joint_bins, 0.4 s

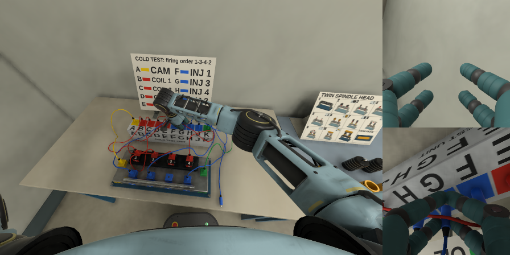R joints 73 -6 -84 57 53 -90 9, 550 40 955, 26 -19 -95, 59 81 0, 0, tips 19 -6 130, 19 5 130, -19 12 132, -19 -13 132. L joints 20 55 20 115 2 -2 84, 498 411 1521, 65 -14 75, 61 -49 -62, 30, tips 19 23 131, 19 -24 131, -19 -24 131, -19 23 131. Torso joints 777. Base. Head -2 52. Camera 129 0 1470, 61 -2 -79, -4 -100 0

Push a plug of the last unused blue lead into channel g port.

128 127 132 124 133 127 123 1 128 128 128 128 128 128 128 128 128 128 128 128 128 128 128 128 128 128 128 70 128 128 128 128 128 128 128 128 128 128 128 128 128 128 128 128 128 128
